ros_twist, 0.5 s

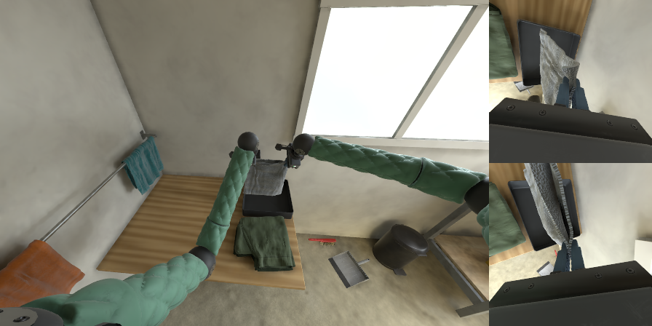R 851 -106 1179, 48 18 -86, 86 8 50, 5. L 837 69 1180, 50 -5 -86, 86 8 50, 7. Base. Head 9 37. Camera 155 8 1705, 78 12 -61, 15 -99 0

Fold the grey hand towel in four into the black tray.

right_twist: {linear: {x: -0.001, y: 0.000, z: 0.001}, angular: {x: 0.00, y: 0.00, z: 0.00}}
right_gripper: {position: 0.000}
left_twist: {linear: {x: -0.001, y: 0.001, z: 0.000}, angular: {x: 0.00, y: 0.00, z: 0.00}}
left_gripper: {position: 0.006}
cmd_vel: {linear: {x: 0.029, y: -0.017}, angular: {z: -0.019}}
head: {pan: 0.00, tilt: 0.00}
